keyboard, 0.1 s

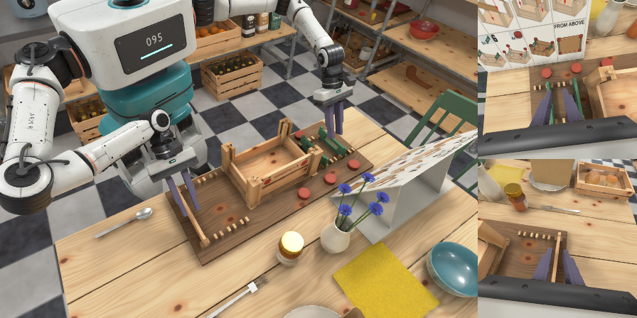R -129 692 395, 30 82 -49, -85 0 -52, 27. L 342 678 688, 22 91 -36, -85 0 -52, 27. Base. Camera 801, 1 77 64, 100 -1 0

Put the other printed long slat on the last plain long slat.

R> f14
